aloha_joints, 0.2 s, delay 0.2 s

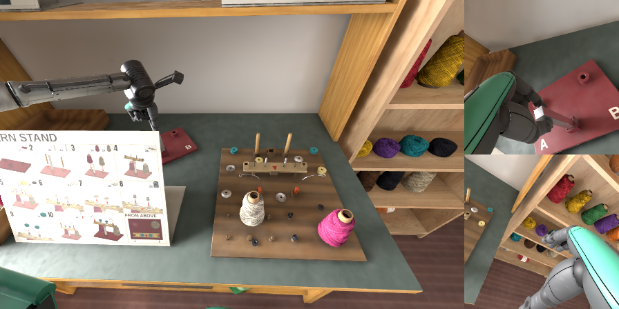R joints 44 90 12 118 97 -102 29, 352 -371 435, 0 1 -100, 100 0 0, 96, tips 15 -12 123, 21 106 124, 4 106 125, -13 107 122, -28 104 102. L joints 109 61 -112 95 57 -77 90, 569 390 150, 0 1 -100, -65 -76 -1, 4, tips 15 -34 124, 16 -61 125, 7 -45 63, -10 -43 56, -22 -42 51. Torso joints 271. Base. Head 12 39. Camera 125 18 509, 70 17 -70, 21 -98 -2
[1.908, 1.071, -1.953, 1.660, 1.003, -1.347, 1.564, 0.04, 0.015, -0.034, 0.124, 0.016, -0.061, 0.125, 0.007, -0.045, 0.063, -0.010, -0.043, 0.056, -0.022, -0.042, 0.051, 0.772, 1.578, 0.212, 2.053, 1.694, -1.781, 0.501, 1.00, 0.015, -0.012, 0.123, 0.021, 0.106, 0.124, 0.004, 0.106, 0.125, -0.013, 0.107, 0.122, -0.028, 0.104, 0.102, 0.271, 0.000, 0.000, 0.000, 0.214, 0.675]

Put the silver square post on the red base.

[1.907, 1.071, -1.954, 1.661, 1.003, -1.347, 1.566, 0.10, 0.015, -0.029, 0.124, 0.015, -0.065, 0.125, 0.007, -0.045, 0.063, -0.010, -0.042, 0.057, -0.022, -0.041, 0.052, 0.773, 1.576, 0.213, 2.053, 1.694, -1.782, 0.501, 1.00, 0.015, -0.012, 0.123, 0.021, 0.106, 0.124, 0.004, 0.106, 0.125, -0.013, 0.107, 0.122, -0.028, 0.104, 0.102, 0.271, 0.000, 0.000, 0.000, 0.217, 0.675]
